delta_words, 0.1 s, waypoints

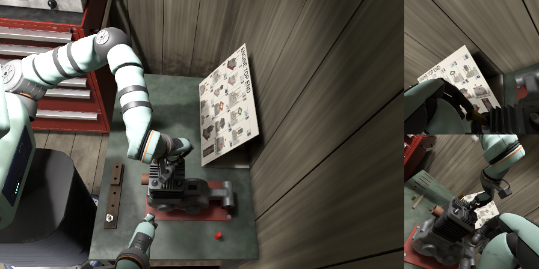R -40 716 146, 7 98 20, 34 -21 92, 14, tips 14 20 91, 14 58 92, 6 36 62. L 33 751 370, 4 100 3, -77 4 -63, 6, tips 14 -26 91, 15 -52 92, 5 -37 62. Base. Camera 1797, 11 85 52, 99 -13 0

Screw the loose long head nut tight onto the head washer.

R right 0 tipaway 0 close 1t500500500i500500500m500500500 L left 1 up 3 near 2 ccw 15 open 1t500501499i500502499m500500500 B500500500
